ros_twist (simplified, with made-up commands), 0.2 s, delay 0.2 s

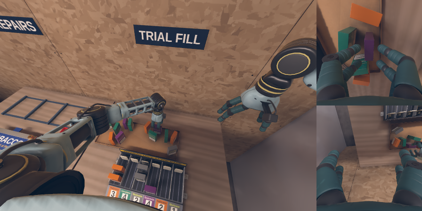R 441 -181 443, 0 0 -100, 0 100 0, 112, tips 19 -66 131, 19 66 131, -19 66 131, -19 -66 131. L 531 151 117, 0 0 -100, 100 -1 0, 31, tips 19 24 130, 19 -24 131, -19 -24 131, -19 24 131. Base. Head 17 49. Camera 130 23 786, 63 20 -75, 30 -95 0

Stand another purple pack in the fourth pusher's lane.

right_twist: {linear: {x: 0.000, y: 0.000, z: 0.000}, angular: {x: 0.00, y: 0.00, z: 0.00}}
right_gripper: {position: 0.112}
right_thumb: {thumb_x: 0.000, thumb_y: 0.000, thumb_z: 0.000}
right_index: {index_x: 0.000, index_y: 0.000, index_z: 0.000}
right_middle: {middle_x: 0.000, middle_y: 0.000, middle_z: 0.000}
right_ring: {ring_x: 0.000, ring_y: 0.000, ring_z: 0.000}
left_twist: {linear: {x: -0.002, y: 0.000, z: -0.044}, angular: {x: 0.00, y: 0.00, z: 0.00}}
left_gripper: {position: 0.031}
left_thumb: {thumb_x: 0.000, thumb_y: 0.000, thumb_z: 0.000}
left_index: {index_x: 0.000, index_y: 0.000, index_z: 0.000}
left_middle: {middle_x: 0.000, middle_y: 0.000, middle_z: 0.000}
left_ring: {ring_x: 0.000, ring_y: 0.000, ring_z: 0.000}
cmd_vel: {linear: {x: 0.000, y: 0.000}, angular: {z: 0.00}}
head: {pan: 0.00, tilt: 0.00}
